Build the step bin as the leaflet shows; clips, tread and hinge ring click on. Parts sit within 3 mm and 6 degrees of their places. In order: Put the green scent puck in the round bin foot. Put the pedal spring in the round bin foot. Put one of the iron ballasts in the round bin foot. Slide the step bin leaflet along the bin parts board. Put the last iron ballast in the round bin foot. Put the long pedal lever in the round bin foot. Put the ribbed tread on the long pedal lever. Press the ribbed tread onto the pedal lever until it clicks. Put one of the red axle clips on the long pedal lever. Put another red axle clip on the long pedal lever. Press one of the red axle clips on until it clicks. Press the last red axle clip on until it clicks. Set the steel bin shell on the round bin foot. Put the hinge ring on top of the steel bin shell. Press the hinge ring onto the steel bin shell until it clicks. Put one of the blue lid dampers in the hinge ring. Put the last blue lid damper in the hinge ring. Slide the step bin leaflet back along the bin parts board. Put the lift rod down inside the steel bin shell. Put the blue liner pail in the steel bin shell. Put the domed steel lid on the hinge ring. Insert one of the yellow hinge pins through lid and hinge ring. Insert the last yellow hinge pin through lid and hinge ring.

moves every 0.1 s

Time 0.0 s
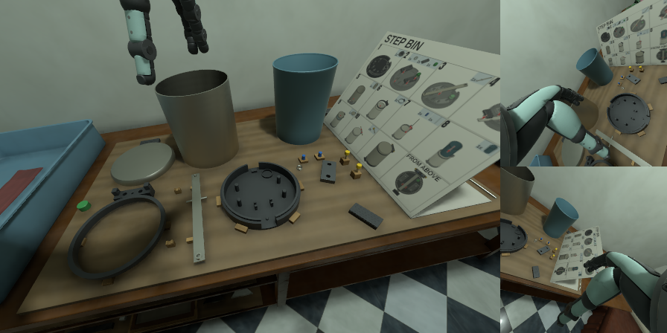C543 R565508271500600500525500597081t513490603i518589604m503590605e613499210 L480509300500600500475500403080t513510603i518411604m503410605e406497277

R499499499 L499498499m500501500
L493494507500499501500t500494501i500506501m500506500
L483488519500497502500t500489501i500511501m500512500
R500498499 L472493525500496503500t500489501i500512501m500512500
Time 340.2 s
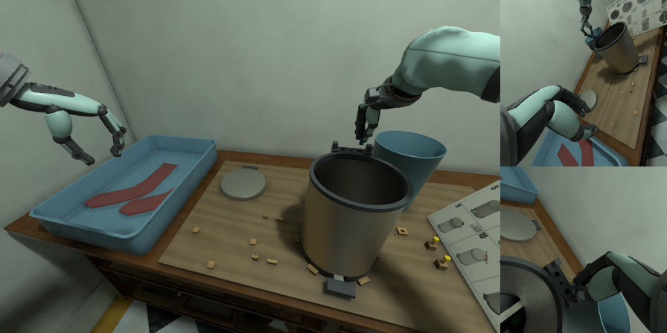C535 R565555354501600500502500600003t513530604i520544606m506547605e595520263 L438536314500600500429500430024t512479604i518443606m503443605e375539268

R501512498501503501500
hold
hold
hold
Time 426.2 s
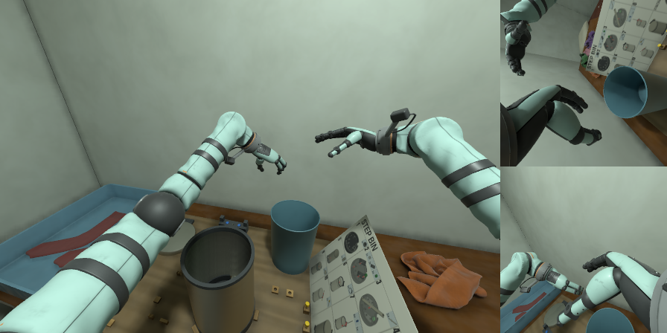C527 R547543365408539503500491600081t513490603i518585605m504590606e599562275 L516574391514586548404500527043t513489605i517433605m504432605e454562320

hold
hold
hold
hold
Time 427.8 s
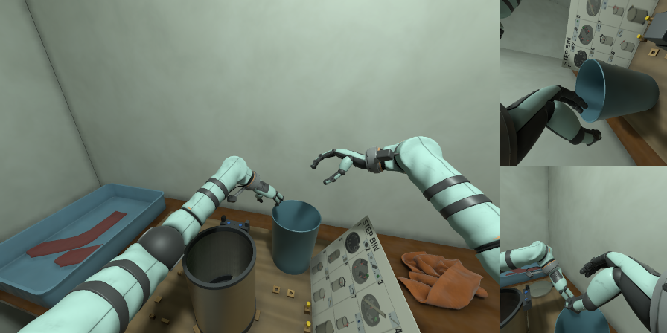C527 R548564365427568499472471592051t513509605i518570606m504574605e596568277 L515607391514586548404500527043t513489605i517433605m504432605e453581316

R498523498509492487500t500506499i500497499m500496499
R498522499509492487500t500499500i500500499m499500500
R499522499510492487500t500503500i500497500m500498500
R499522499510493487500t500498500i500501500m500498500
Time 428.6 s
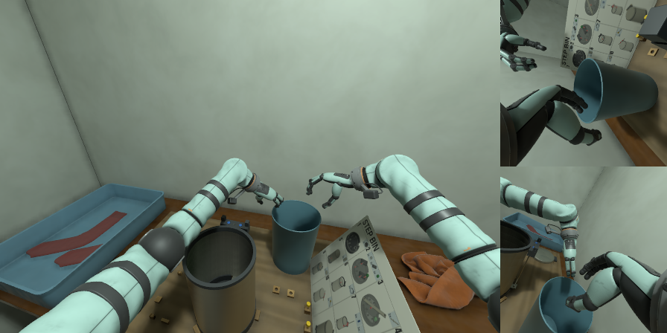C527 R549587367462592509437467570044t513511605i518568605m504568605e592574278 L516608391514586548404500527043t513489605i517433605m504432605e453581316

R504514503509492487500
R507509505510492487500
R511506507510492486500
R513504509509492486500
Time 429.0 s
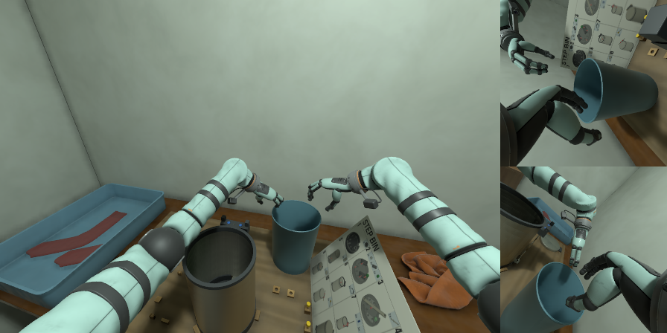C527 R553592370479596519422472556044t513511605i518568605m504568605e589573280 L516608391514586548404500527043t513489605i517433605m504432605e453581316

R513504509509492487500
R512507508510493487500
R510511507510493486500
R509514506509492486500
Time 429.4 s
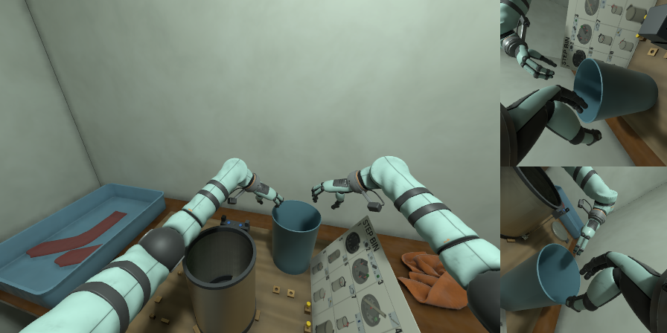C527 R559597375496595532411482543044t513511605i518568605m504568605e586571282 L516608391514586548404500527043t513489605i517433605m504432605e453581316

R508517504509492487500
R506518502509493488500
R504518501508494489500
R501515500507495491500
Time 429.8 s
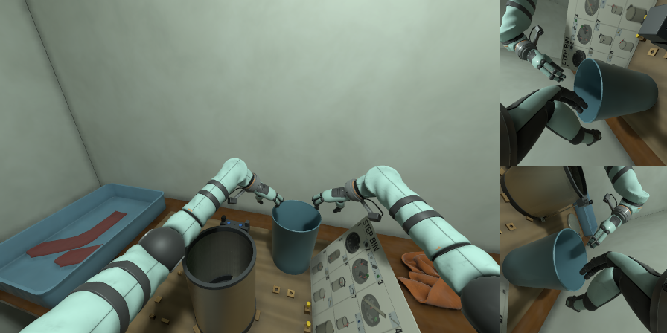C527 R563605378509589544405495531044t513511605i518568605m504568605e585574281 L516608391514586548404500527043t513489605i517433605m504432605e453581316

R499511498505496493500
R499506497502498496500
hold
hold
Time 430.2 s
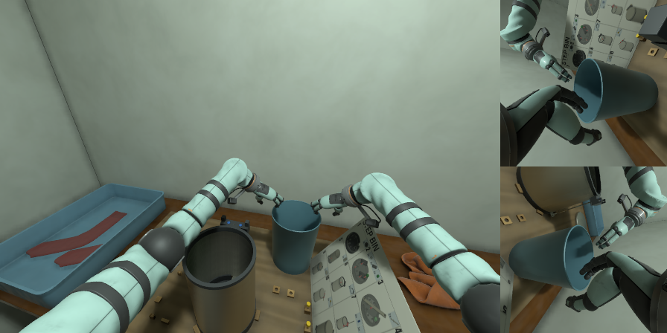C527 R563609378514587548404500527044t513511605i518568605m504568605e586577280 L516608391514586548404500527043t513489605i517433605m504432605e453581316

hold
R500498498
R501498498
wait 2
R500498498
hold
R500499498 L499499498
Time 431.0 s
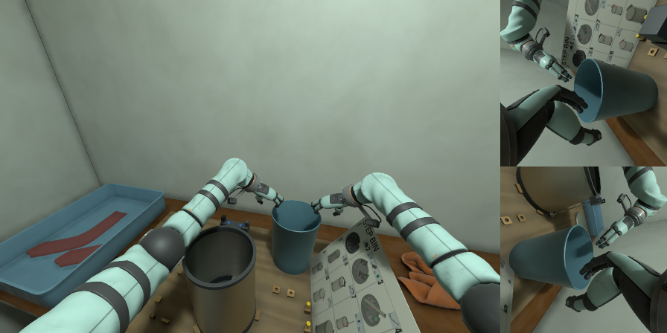C527 R563608378514587548404500527044t513511605i518568605m504568605e586576280 L516608391514586548404500527043t513489605i517433605m504432605e453581316

R501506497501500500500 L499506497500499500500
R501513496502500500500 L499513496
R501514497 L500514497
R500513498 L500512498
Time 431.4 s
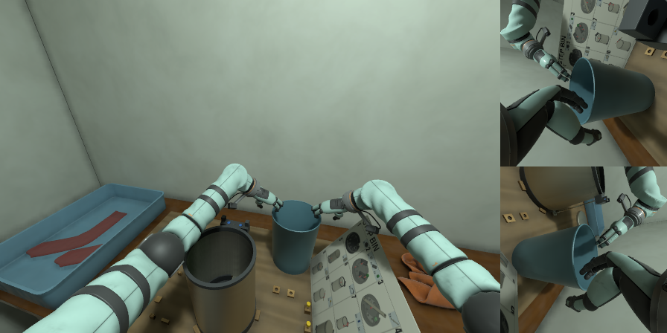C527 R564613377513586549404500527044t513511605i518568605m504568605e586580279 L516614391514586548404500527043t513489605i517433605m504432605e452584315

R500513498 L499512498
R500510498 L499511498
R499505498 L500505498
hold
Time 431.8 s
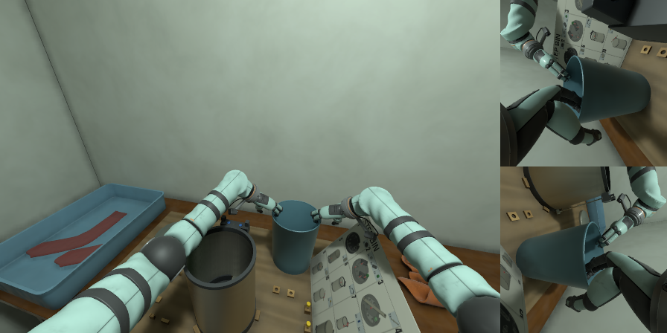C527 R564618377514586549404500527044t513511605i518568605m504568605e585582279 L516618391514586548404500527043t513489605i517433605m504432605e453586314

hold
R500498497
hold
hold
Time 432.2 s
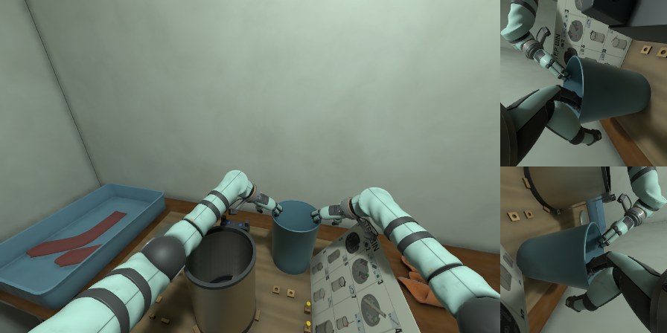C527 R564619377514586549404500527044t513511605i518568605m504568605e585582279 L516618391514586548404500527043t513489605i517433605m504432605e453586314

Rt500503500i500497500m500498500 Lt500497500i500503500m500503500
Rt500508500i500492500m500492500 Lt500492500i500505500m500508500
Rt500502500i500499500m500499500 Lt500490500
Rt500506499i500497500m500498500 Lt500495500i500505500
Rt500503500i500499500 Lt500496500i500505500m500500499
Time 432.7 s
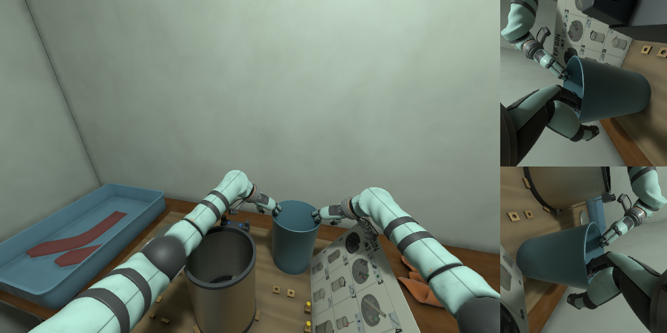C527 R564619377514586549404500527036t513516605i518564605m504565605e585582279 L516618391514586548404500527030t513481605i517438605m504439606e453586314

Rt500504500i500499500m499500500 Lt500500499i500503500m500501500
Rt500503500 Lt500497499m500502499
Rt500501500i500497500m500499500 Lt500493499i500505499m500504500
Rt500505499i500494499m500497500 Lt501489498i500507498m500505499
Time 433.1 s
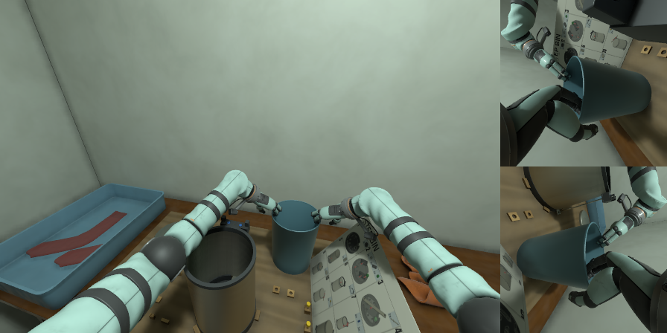C527 R564619377514586549404500527032t513520604i518564606m503565605e585582279 L516618391514586548404500527026t513478604i517439606m504440605e453586314

Rt501509497i500491498m501496499 Lm500504499
Rt501510497m500496499 Lt501492498i500508498m500505499
Rt501508498i500490498m500495499 Lm500505499
Ri500491499 Lt500497499i500508499
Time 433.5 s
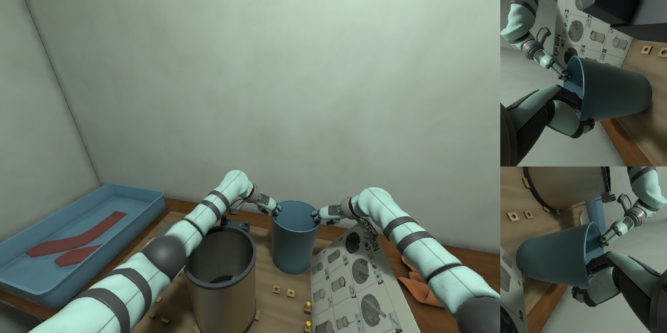C527 R563619377513586549404499527021t514529602i518562605m503563605e585582279 L516618390514586548404500527013t514468602i518442605m504442605e453586314

Rt500502500 Lt499510503i500501501m500501501
hold
Rt500502500i499491498m500495499 Li500502500m500501500
Ri499491498 Lm500503499
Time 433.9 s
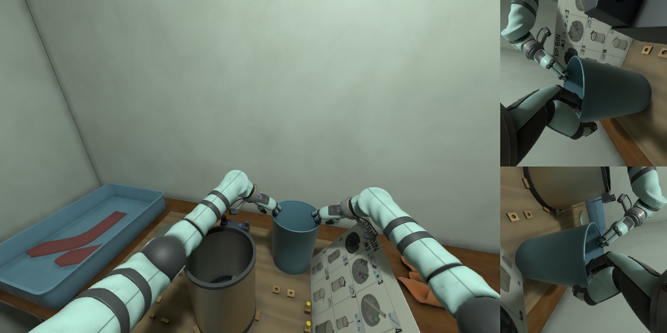C527 R563618377513586549404499527017t514531602i518560605m503561605e585582279 L516618390514586548404500527024t513476605i518440606m503440606e453586314

Rt500503499m500495499 Li500505499
Ri500491498 Li500506499m500505499
Rt498489503i500498501m500497501 Li500507498m500506498
Lt500501500i500508498
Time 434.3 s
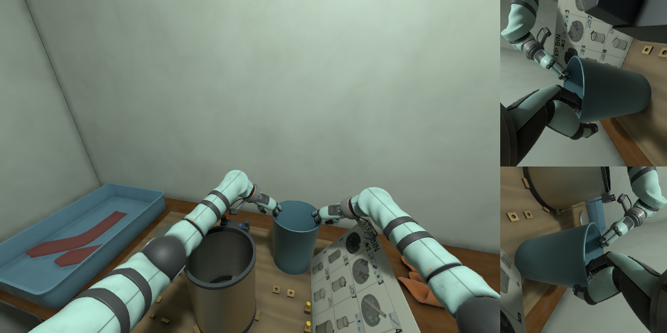C527 R563618377513586549404499527019t513529603i518559606m503560606e585582279 L516618390514586548404501527025t513478605i518440606m503440606e453585314

Ri500498500 Lm500507498
Ri500496499m501495499 L497499499i499508499m500506498
Ri501494499 Lm500506498
Rm501493498
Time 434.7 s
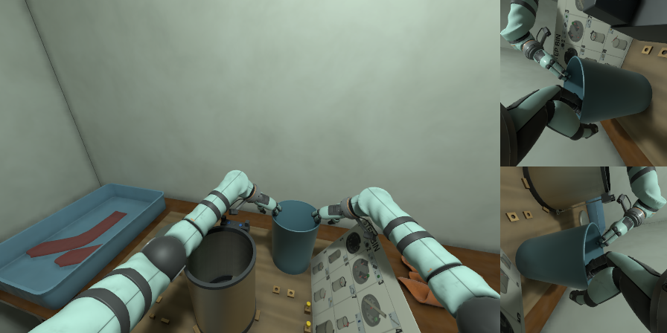C527 R563618377513586549404499527027t512522605i518561606m504561607e585582279 L516618390514586548404501527024t513479605i517442606m503442605e453586314

Ri500493499m500492498 Li500507498
R502498498i499492498 L498497499i500507498
R503493498i499492498m500491497 L498493499i500508498
R503488498i499492498 L497488499m500506498
R502486497i500492498m500491497 L497486499500499500500i500508498
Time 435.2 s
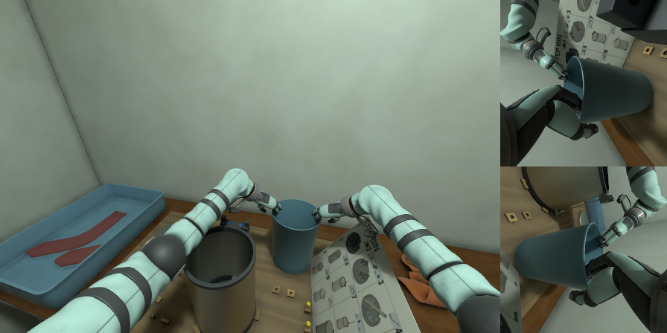C527 R563616377513586549404499527026t512521605i518559606m504559606e585581279 L516616390514586548404500527024t513479605i518442606m503442605e453585314

R502488497i500491498m500491497 L496488498
L496493498
R503496498m500491497 Lm501506498
Ri499491498
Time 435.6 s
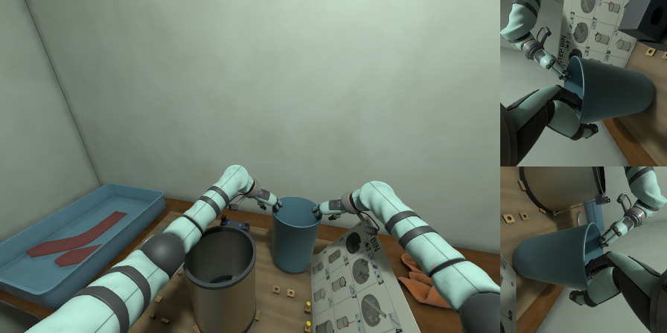C527 R563613377513586549404499527025t512521605i518558606m504558606e586580279 L516614390514587548404501526024t513479605i518442606m503442605e453584315

Li500509497
Rm500491497
Rm500491497 Lm500507498
R503490497m500491496 L496490499
